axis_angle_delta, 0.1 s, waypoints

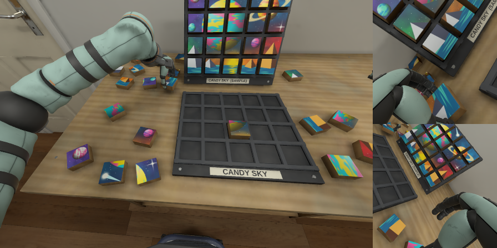R 502 -375 165, 0 1 -100, 93 36 0, 62, tips 13 2 105, 18 76 106, 3 76 105. L 678 109 38, 0 0 -100, -97 26 0, 45, tips 13 -10 105, 17 -67 105, 3 -68 105. Base. Head 4 32. Camera 259 6 332, 61 6 -79, 7 -100 -3

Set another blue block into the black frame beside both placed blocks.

right position: 0.7 -0.9 -1.9; rotation: -0.10 -0.09 0.99 0.5; gripper: 6.1; thumb: 0.0 0.0 -0.1; index: 0.0 0.1 -0.1; middle: 0.0 0.0 0.0
left position: -2.3 -1.4 2.4; rotation: 0.02 0.00 -1.00 6.6; gripper: 3.1; thumb: 0.1 -1.8 -0.2; index: 0.0 1.0 -0.1; middle: 0.0 0.6 -0.1
base: 0.1 -0.1 0.0
head: -0.9 -1.0
